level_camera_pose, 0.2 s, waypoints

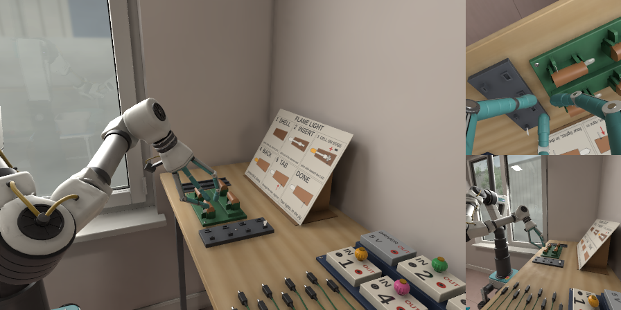R -64 406 782, 48 85 20, 44 -43 78, 20, tips 0 -17 199, 14 8 199, -14 8 199. Base. Camera 492, 0 33 95, 100 0 0
R484601445548585520544457578020t500500500i500500500m500500500 B500500500

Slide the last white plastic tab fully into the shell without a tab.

R490600444555580523507468594020
